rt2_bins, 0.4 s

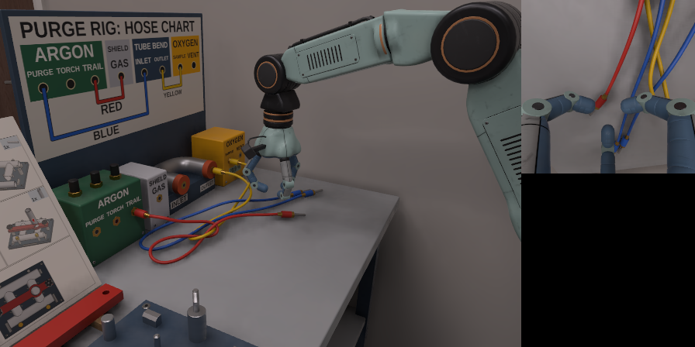R 491 -94 64, -1 -1 -100, 74 -67 0, 37, tips 0 -26 132, 23 13 132, -23 13 132. Base. Camera 142 628 419, 44 -82 -36, -88 -48 2

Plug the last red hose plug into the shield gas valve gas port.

0 123 119 101 128 128 115 188 128 128 128 128 128 128 128 128 128 128 128 128
